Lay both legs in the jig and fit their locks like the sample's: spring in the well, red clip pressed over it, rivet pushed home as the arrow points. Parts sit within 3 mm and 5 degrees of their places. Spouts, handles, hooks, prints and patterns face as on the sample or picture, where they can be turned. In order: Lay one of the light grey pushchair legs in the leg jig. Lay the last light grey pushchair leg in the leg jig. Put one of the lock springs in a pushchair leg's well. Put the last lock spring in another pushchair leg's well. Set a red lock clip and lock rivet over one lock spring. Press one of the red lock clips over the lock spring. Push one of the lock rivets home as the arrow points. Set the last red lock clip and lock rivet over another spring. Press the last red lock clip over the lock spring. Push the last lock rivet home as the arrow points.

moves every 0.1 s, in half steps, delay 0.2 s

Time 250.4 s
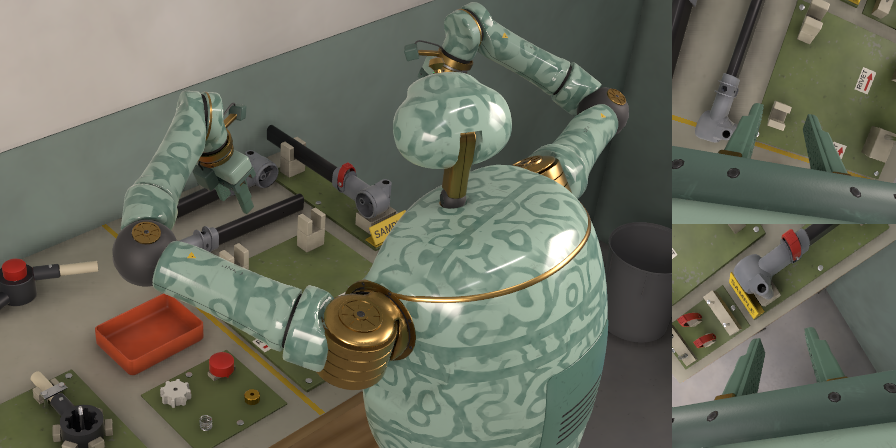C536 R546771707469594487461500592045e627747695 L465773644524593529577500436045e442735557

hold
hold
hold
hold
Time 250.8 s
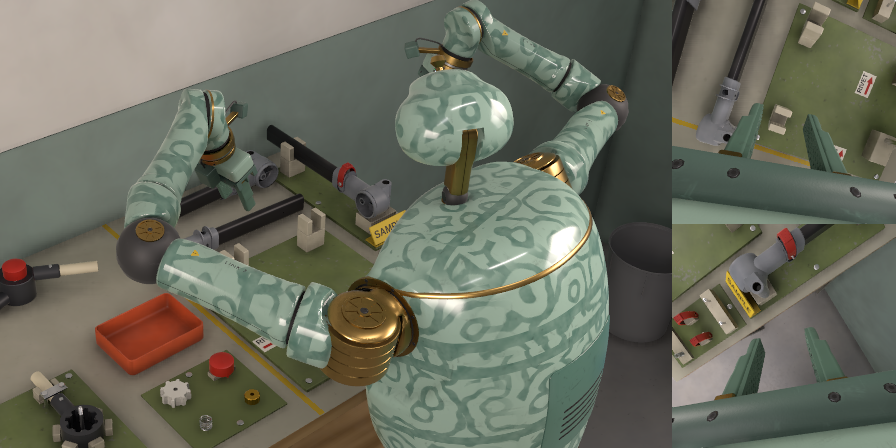C536 R546770708469594487461500592045e627747695 L465772644524593529577500437045e442735557

hold
hold
L499506506
L495514513500502500500
L490526526500504500500
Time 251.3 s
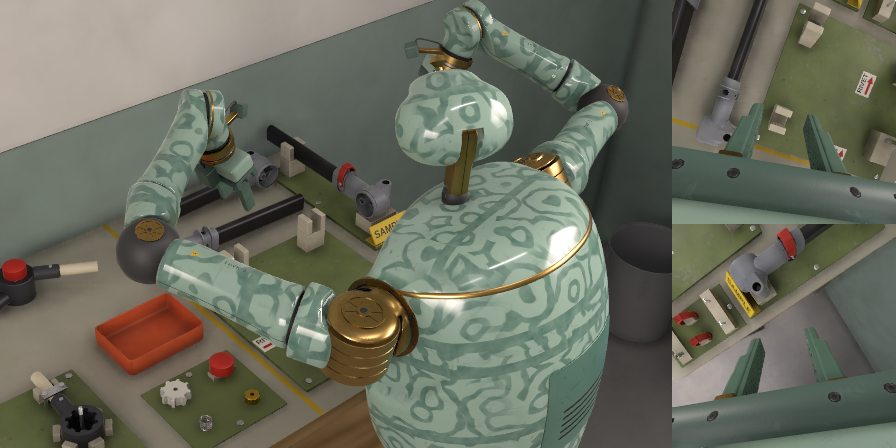C536 R546771708469594487461500592045e627747695 L465773645524593529577500437045e442735558

L487536538500506500500
L483548548500508500500
L482554555500510500500
L479558559502510500500
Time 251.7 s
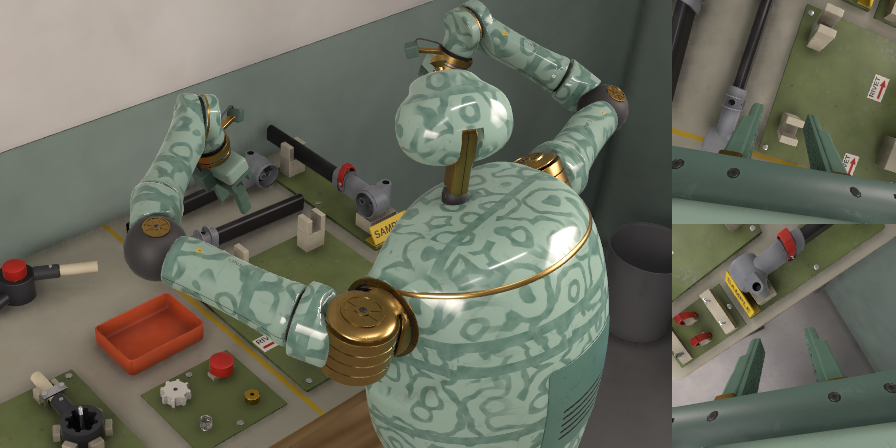C536 R546771708469594487461500592045e627747695 L462780652525593527574500433045e445739565

L479556559502508500500
L480554553502508500500
L484544544502508500500
L489532532
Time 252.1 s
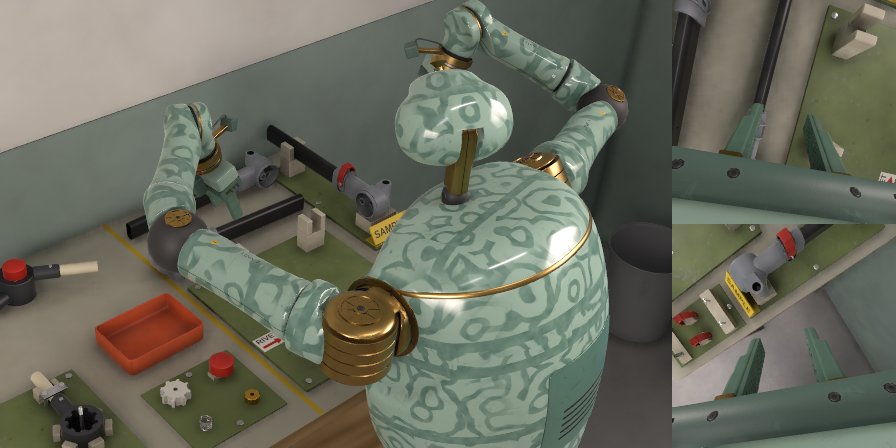C536 R546771708469594487461500592045e627747695 L457794665528593526569499428045e452745578

L494518519500502502500
L498508510
hold
L500498500502500500500
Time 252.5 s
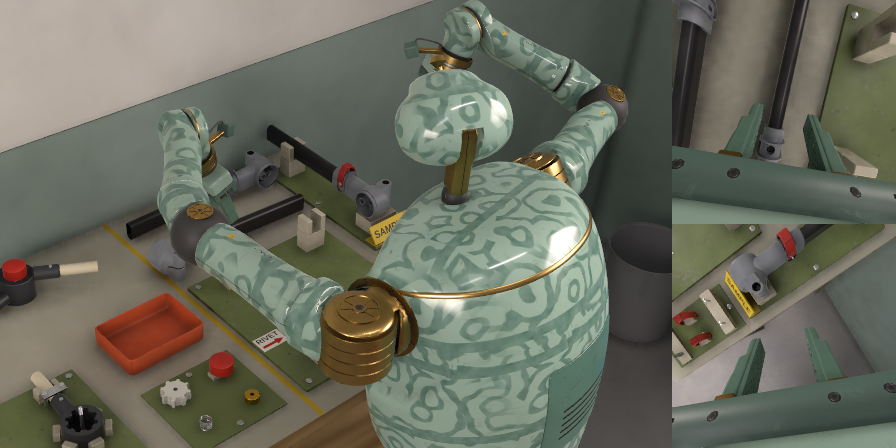C536 R546771708469594487461500592045e627747695 L456797669527593525568500427045e457747584

hold
hold
hold
hold
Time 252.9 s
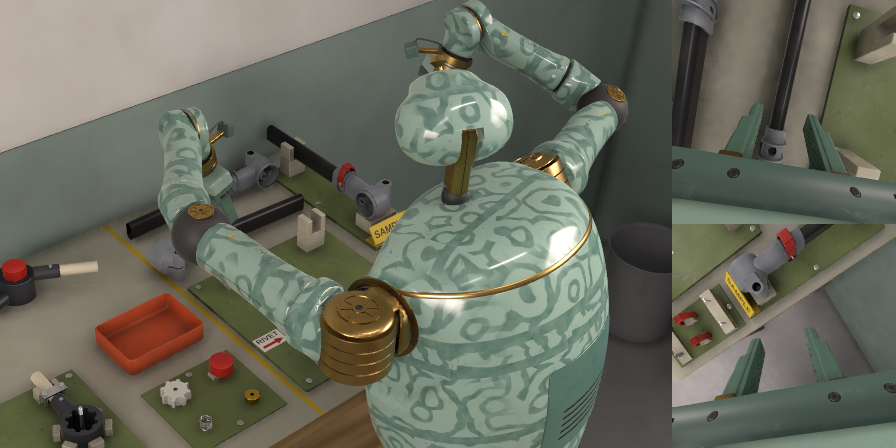C536 R546771708469594487461500592045e627747695 L456797669527593525568500426045e457747584

L500506498
L500514500
L500528502
L500538502500502500500
L500542500
L500540500
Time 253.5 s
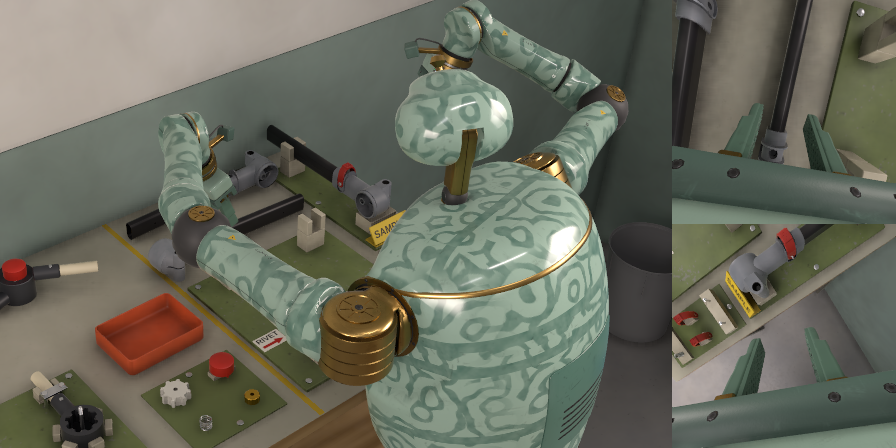C536 R546771708469594487461500592045e627747695 L456802669527593525568500426045e458750585

L500538500
L500534500
L500524498
L500514498
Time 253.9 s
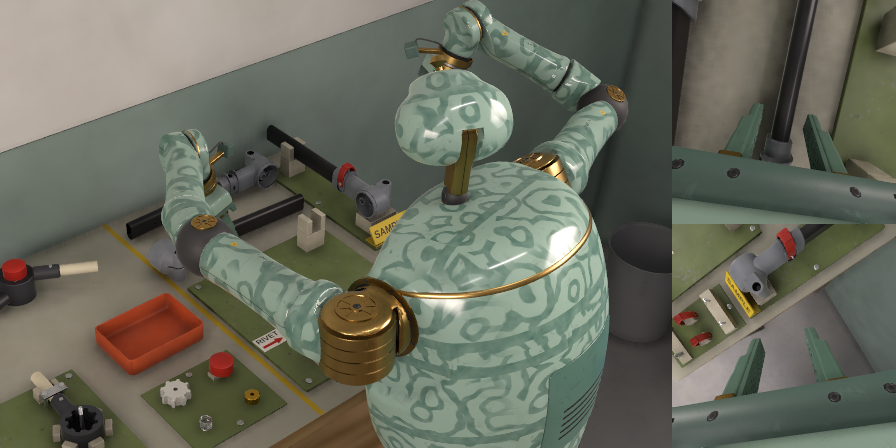C536 R546771708469594487461500592045e627747695 L456811670528593525567500426045e459755586

L500506498
hold
hold
L500498500500500500460
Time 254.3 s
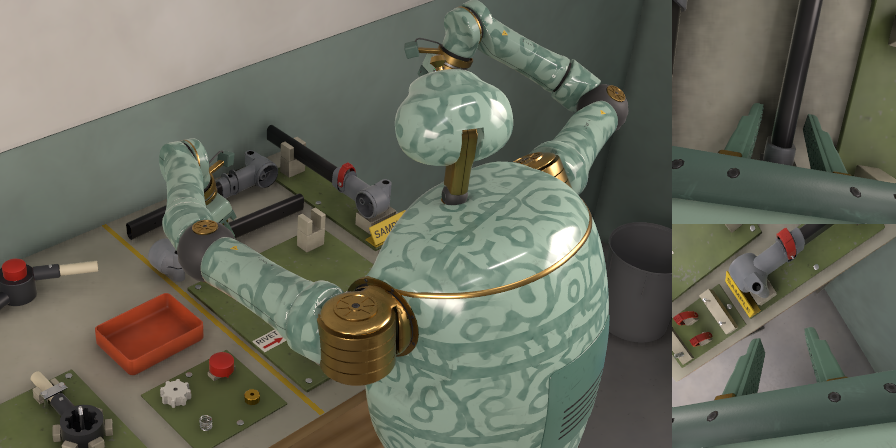C536 R546771708469594487461500592045e627747695 L456813669528593525567500426045e459756585

L500498500500500500460
L500498500500500500466
L500500498
hold
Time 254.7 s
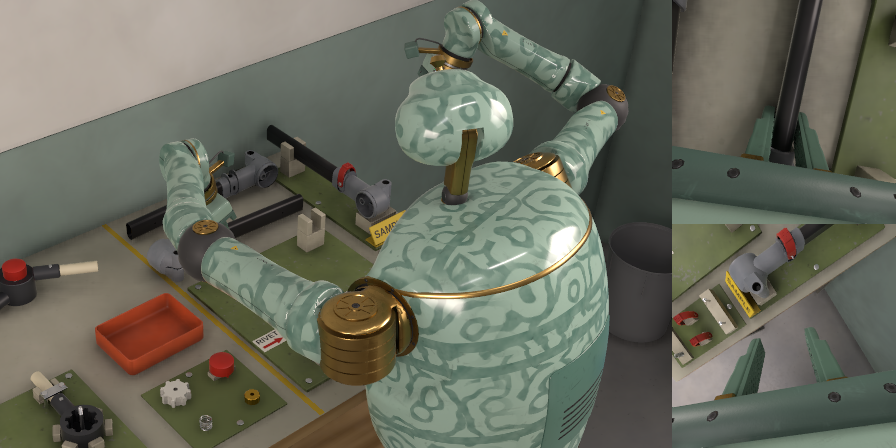C536 R546771708469594487461500592045e627747695 L456813670528593525567500426018e459756586

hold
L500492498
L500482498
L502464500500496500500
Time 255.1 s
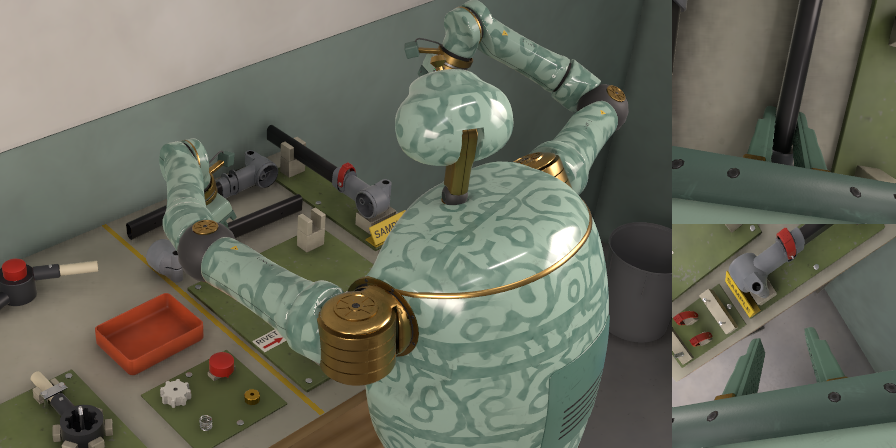C536 R546771708469594487461500592045e627747696 L456813669528593525567500426019e459756585

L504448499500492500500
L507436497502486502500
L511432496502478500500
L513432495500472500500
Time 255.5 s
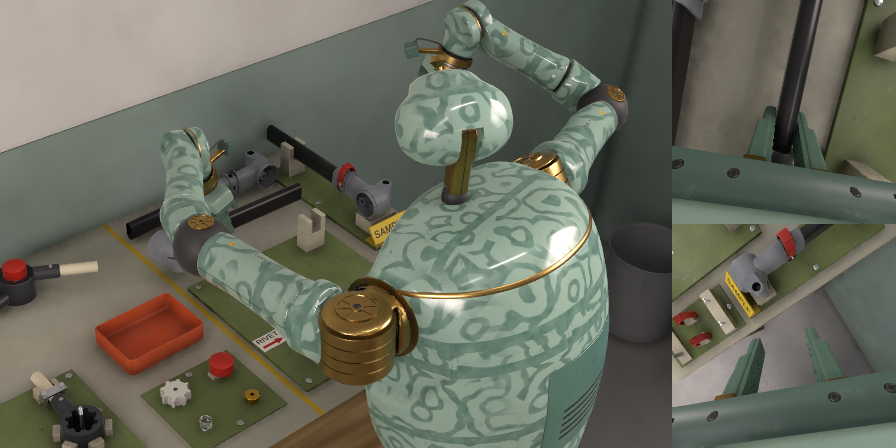C536 R546771708469594487461500592045e627747695 L457802669525593528573501432019e456751583

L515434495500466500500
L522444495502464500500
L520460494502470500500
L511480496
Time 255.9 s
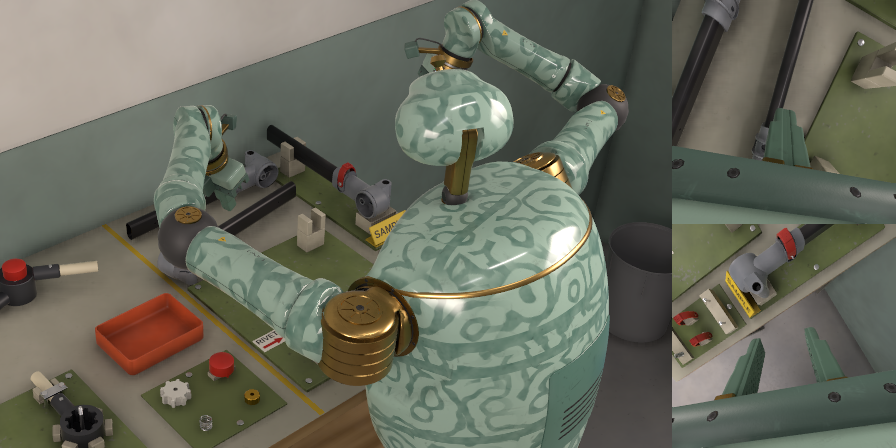C536 R546771708469594487461500592045e627747695 L460791669518592533586502449000e452744578

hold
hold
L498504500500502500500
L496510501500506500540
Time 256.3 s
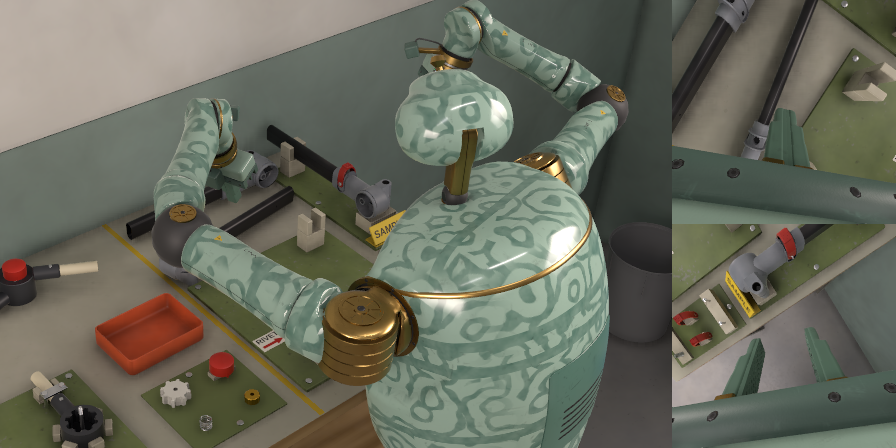C536 R546771708469594487461500592045e627747696 L461788668516592535589502454000e451742577

L491518502500512500540
L487526503498516500539
L485530505498516500500
L487528505498516500500
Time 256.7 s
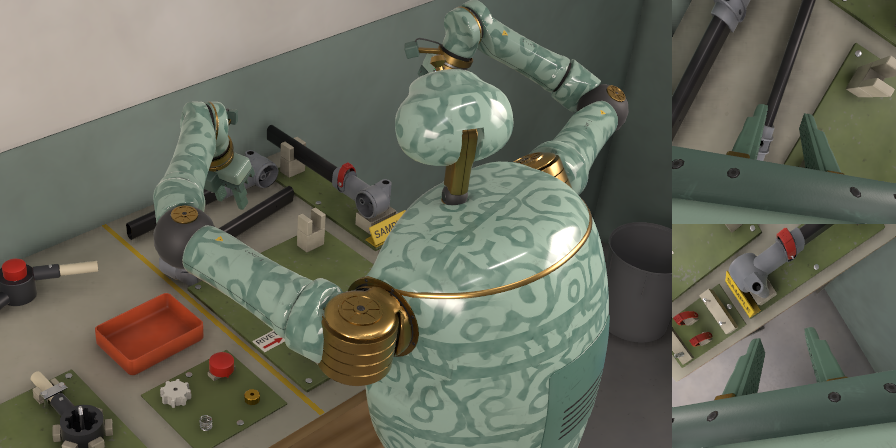C536 R546771708469594487461500592045e627747696 L459792669519593533585501448045e452744578

L491520504500512500500
L494512501500508500500
L498506500
hold
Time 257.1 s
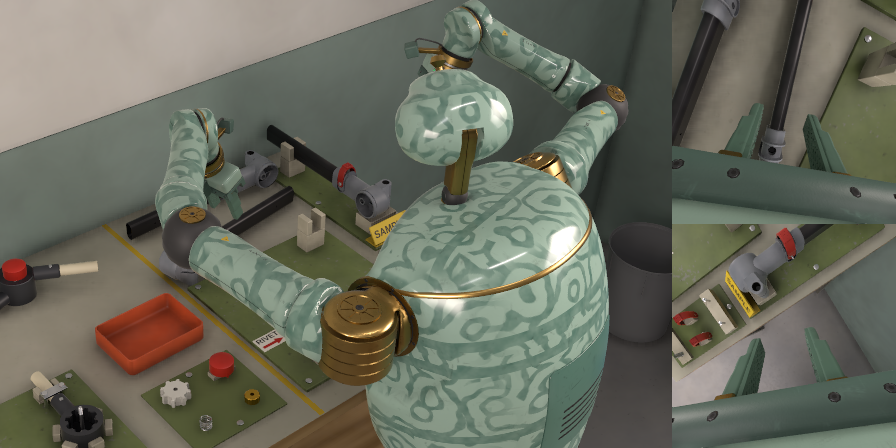C536 R546771708469594487461500592045e627747696 L457797670522593530580501440045e454747581

hold
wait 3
L500496498
hold
hold
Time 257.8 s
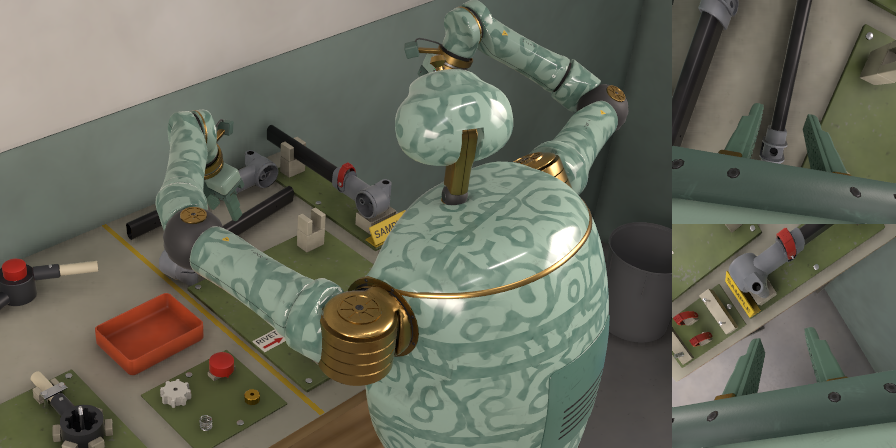C536 R546771708469594487461500592045e627747695 L457797670522593530580501440045e454747581

hold
L500506500
L500516500
L500528500
L500538500
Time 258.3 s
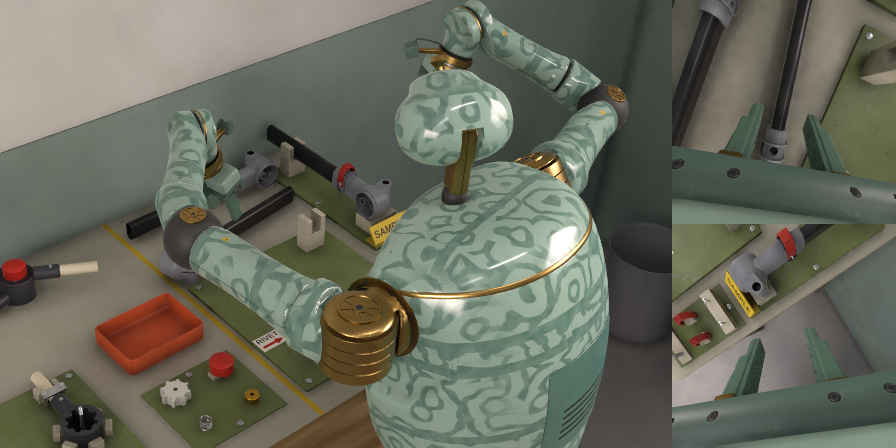C536 R546771708469594487461500592045e627747695 L457798670522593530580501440045e455747581

L500544498
L500544498
L500540498
L500534500
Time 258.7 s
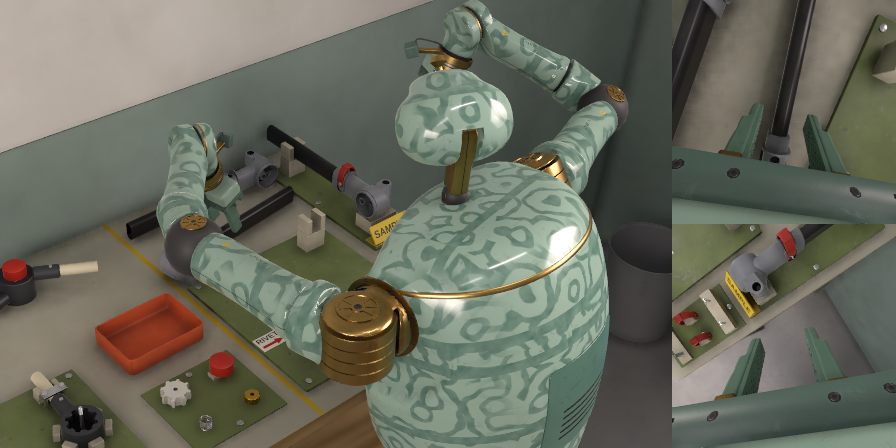C536 R546771708469594487461500592045e627747695 L457807670522593530580500440045e455752581

L500526500
L500516498
L500506498
hold
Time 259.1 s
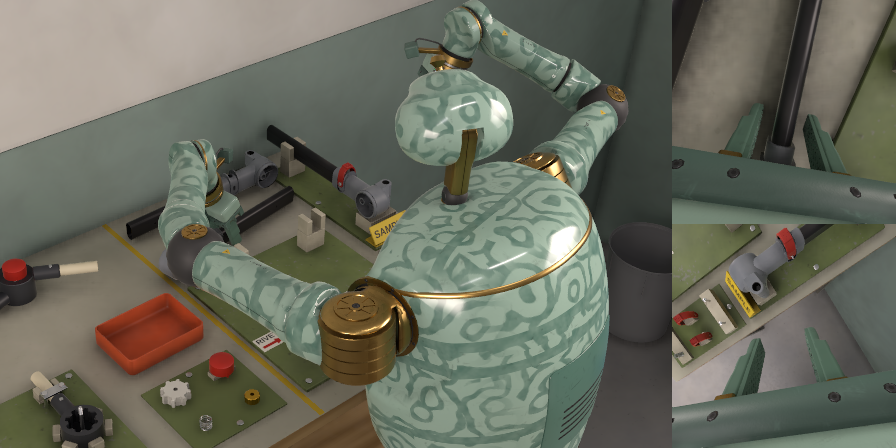C536 R546771708469594487461500592045e627747695 L457813670522593530580501440045e455756582

L500500500500500500460
L500500500500500500460
L500498498500500500463
L500500498
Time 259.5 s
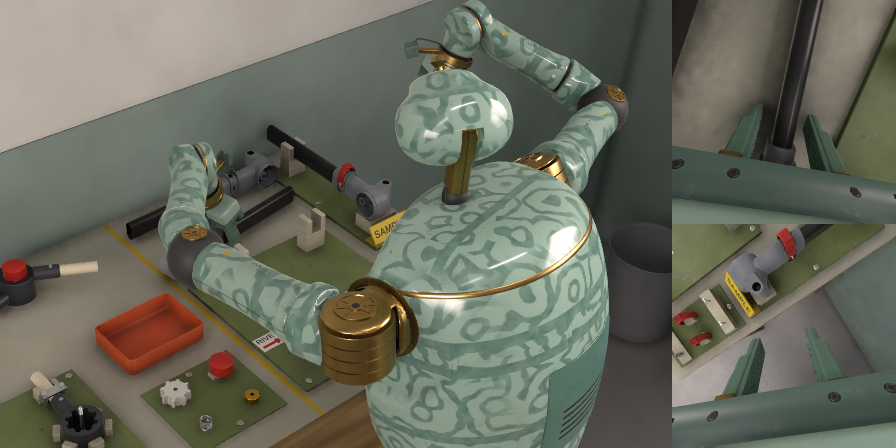C536 R546771708469594487461500592045e627747695 L457813670522593530580501440018e456756582

hold
hold
L500492498
L500482498
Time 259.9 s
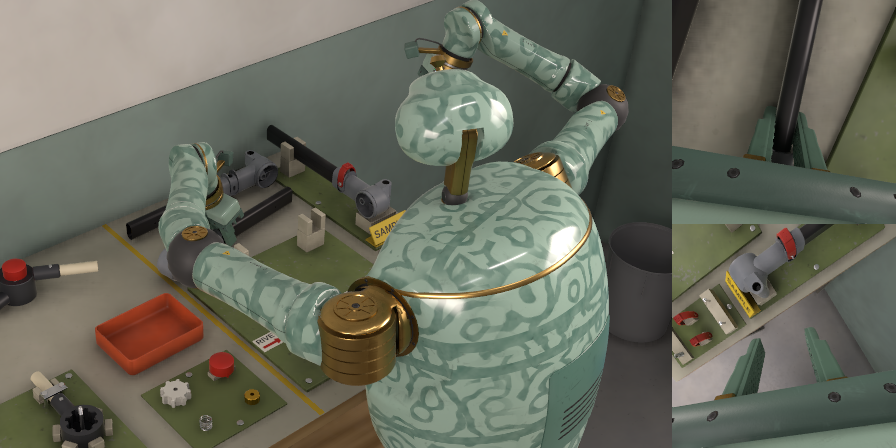C536 R546771708469594487461500592045e627747695 L457813670522593530580501440019e456756582

L500462500
L502446500
L502434498
L503430497500498500500
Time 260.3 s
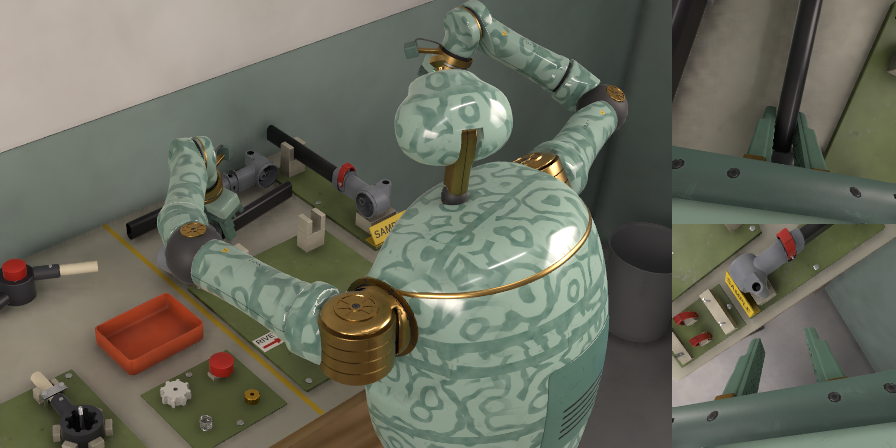C536 R546771708469594487461500592045e627747695 L457807670522593530580501440019e455752581

L507428497500492500500
L515434495500484500500
L524440493500476500500
L533450489500468500500
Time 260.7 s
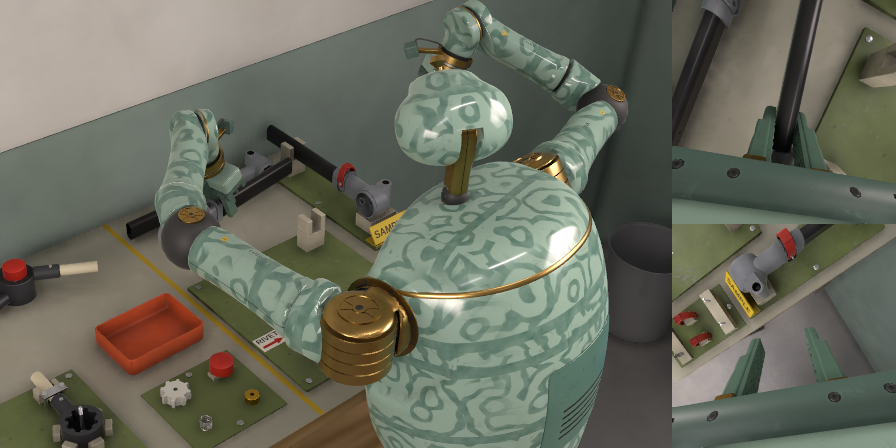C536 R546771708469594487461500592045e627747695 L459791669519593532585501447019e453744580

L542462485502464500500
L547474482502464500500
L551486481500464498500
L555494481500464498500
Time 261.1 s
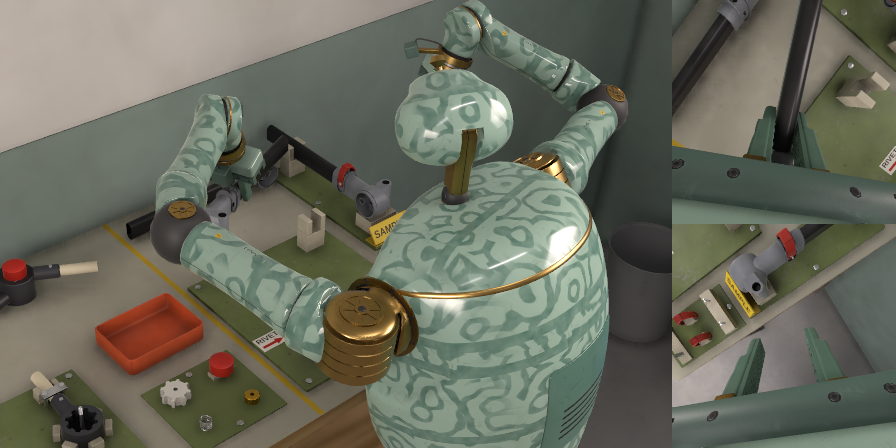C536 R546771708469594487461500592045e627747695 L466785667511592537595501468019e450739575

L560498480500462500500
L560498478500462500500e505498507
L560498476500462500500e508494510
L560498478500462500500
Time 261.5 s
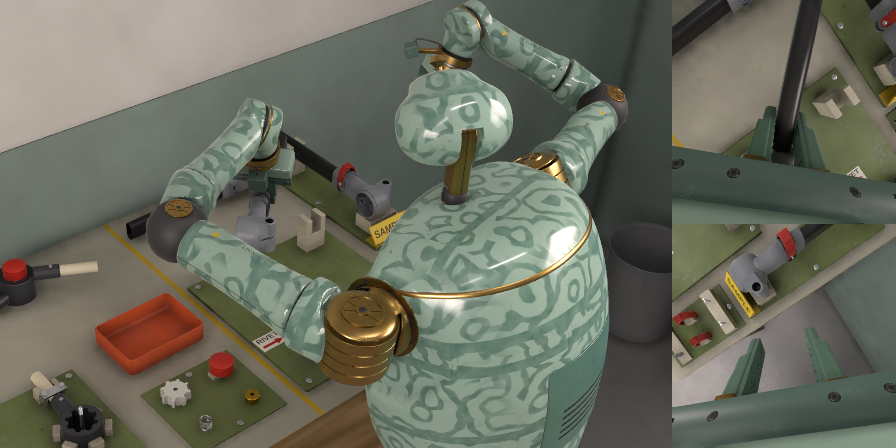C536 R546771708469594487461500592045e627747695 L479784663501592539600501495019e450738574

L560496478500462500500
L558498478500462498500
L560498476502462498500
L560498476502462500500
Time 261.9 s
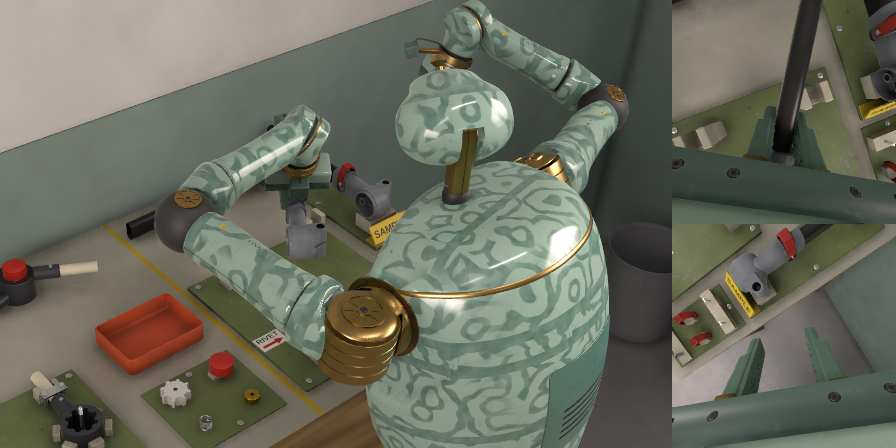C536 R546771708469594487461500592045e627747695 L491784658490592539597500523019e454735578

L560498476500462500500
L559498476500464498500
L556502478500468498500
L554508477500470500500
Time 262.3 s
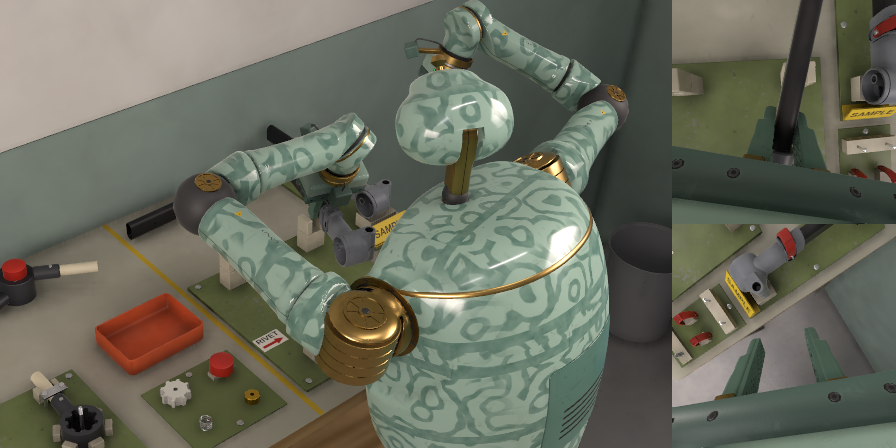C536 R546771708469594487461500592045e627747695 L505784653479591535585500552019e460732585

L549516482500474500500
L540518484500482500500
L527516490500490498500
L516510491498494498500
